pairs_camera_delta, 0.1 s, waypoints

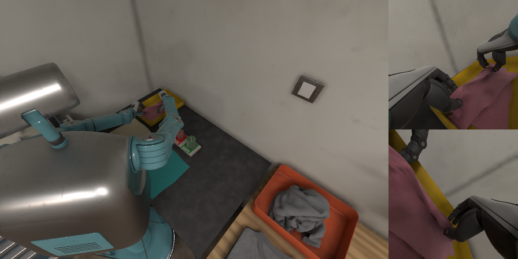R -213 -216 1319, 4 17 98, -48 -86 17, 19, tips 15 30 125, 21 64 126, 4 64 125. L -347 -134 1250, 34 20 92, 27 91 -30, 20, tips 15 -30 124, 21 -64 126, 4 -65 125. Base. Camera 903, 1 -65 -76

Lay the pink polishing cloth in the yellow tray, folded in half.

R: position x=+0 y=+0 z=+0 rotation rx=-0.1 ry=-0.3 rz=+0.2 grip=+2 thumb thumb_x=+0 thumb_y=-1 thumb_z=+0 index index_x=+0 index_y=+1 index_z=+0 middle middle_x=+0 middle_y=+1 middle_z=+0 | L: position x=+0 y=+0 z=+0 rotation rx=-0.1 ry=-0.2 rz=-0.1 grip=+2 thumb thumb_x=+0 thumb_y=+2 thumb_z=+0 index index_x=+0 index_y=-1 index_z=+0 middle middle_x=+0 middle_y=-1 middle_z=+0 | base forward=+0 left=+0 turn_left=+0.0
